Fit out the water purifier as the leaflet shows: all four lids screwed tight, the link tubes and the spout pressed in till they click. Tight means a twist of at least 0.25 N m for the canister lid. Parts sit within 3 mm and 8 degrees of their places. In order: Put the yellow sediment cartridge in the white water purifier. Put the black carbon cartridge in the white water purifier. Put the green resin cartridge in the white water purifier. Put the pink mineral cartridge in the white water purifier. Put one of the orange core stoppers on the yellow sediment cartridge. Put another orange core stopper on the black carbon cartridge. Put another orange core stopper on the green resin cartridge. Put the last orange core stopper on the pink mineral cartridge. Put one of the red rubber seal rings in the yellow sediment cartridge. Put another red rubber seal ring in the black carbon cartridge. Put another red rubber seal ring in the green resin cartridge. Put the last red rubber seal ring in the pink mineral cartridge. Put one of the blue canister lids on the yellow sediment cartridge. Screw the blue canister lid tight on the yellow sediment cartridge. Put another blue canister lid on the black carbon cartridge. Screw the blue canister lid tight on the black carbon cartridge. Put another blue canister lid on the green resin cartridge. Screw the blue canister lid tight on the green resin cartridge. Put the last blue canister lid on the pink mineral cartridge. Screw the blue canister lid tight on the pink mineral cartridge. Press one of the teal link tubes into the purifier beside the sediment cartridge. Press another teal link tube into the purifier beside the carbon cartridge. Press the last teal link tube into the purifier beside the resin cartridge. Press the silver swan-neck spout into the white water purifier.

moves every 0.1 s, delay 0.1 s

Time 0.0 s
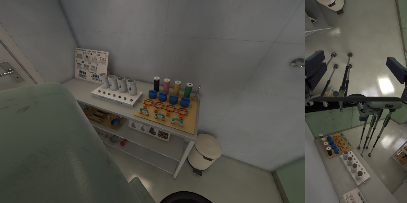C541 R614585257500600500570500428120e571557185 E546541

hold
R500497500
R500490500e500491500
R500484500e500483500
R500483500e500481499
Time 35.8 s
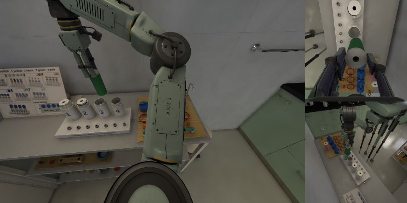C545 R426556353501600500491500600045e505531324 E495545

R485513495
R495512498
R500508500
hold
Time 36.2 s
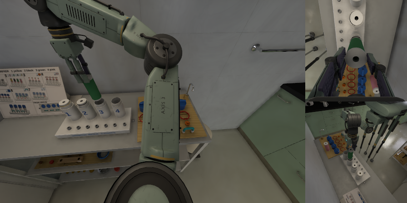C545 R420561351500600500491500600045e500532325 E495545

R500501500
R500500500
hold
hold
R501505500
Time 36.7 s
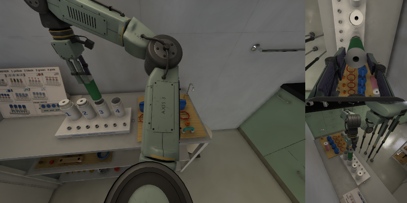C545 R420561351500600500491500600045e501532325 E495545

R501511499
R501513500
R500513500
R500517499e506505502
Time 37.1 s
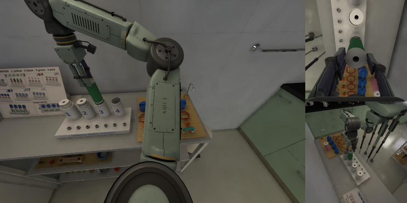C545 R421566351500600500491500600045e502534326 E495545

R500524500e507507503
R500531500e509512505
R500537500e508516507
R500540500e508518508
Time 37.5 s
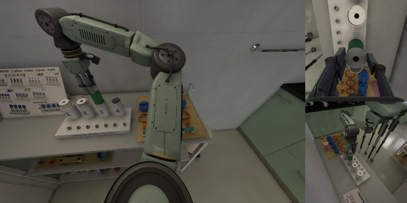C545 R421578351500600500491500600045e505538328 E495545

R500537500e507515506
R501529500
R501522500
R500514500
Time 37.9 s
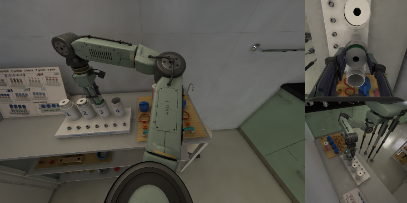C545 R421591351500600500491500600045e508544331 E495545

R500508500
hold
hold
R500501500500500500515
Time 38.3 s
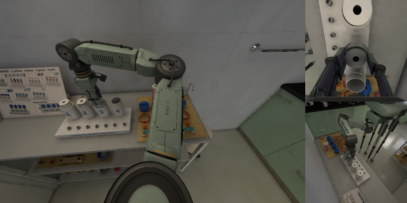C545 R421596351500600500491500600045e508547332 E495545

R500501500500500500513
hold
hold
hold
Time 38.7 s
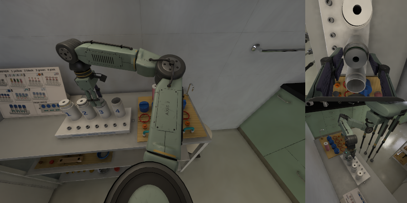C545 R421596351500600500491500600059e508547332 E495545

hold
R500498500500500500508
R500490500
R500479500
R501468500e496484494
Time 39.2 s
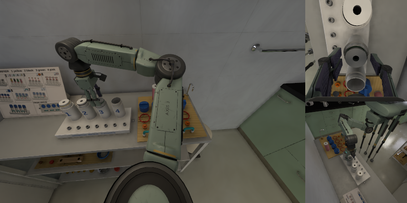C545 R421595351500600500491500600062e508546331 E495545

R504462502e498481492
R516469508e507488493
R529483515e519496494
R540494522e529503494
